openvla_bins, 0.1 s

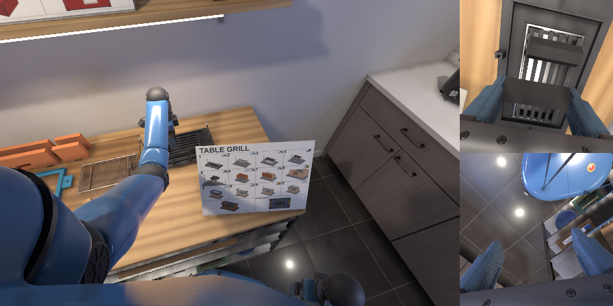R 242 428 615, 0 59 81, -97 -19 14, 94. L -259 -68 910, 0 60 80, -31 -76 57, 80. Base. Camera 1679, 0 -59 -81

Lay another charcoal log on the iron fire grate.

128 128 128 128 128 128 255 125 129 134 128 128 129 200 128 128 128
